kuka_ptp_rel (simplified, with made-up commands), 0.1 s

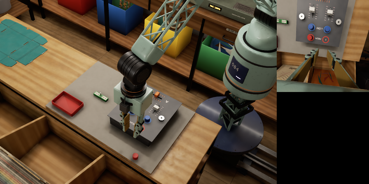R joints -10 46 86 0 47 -16, 896 154 132, 1 0 -100, -43 90 0, 40. Torso joints 166. Base. Camera 1252 761 1154, -35 -56 -75, -87 49 4

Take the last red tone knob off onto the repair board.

PTP_REL {A1 1.38, A2 -0.50, A3 1.24, A4 0.00, A5 -0.75, A6 -1.38}
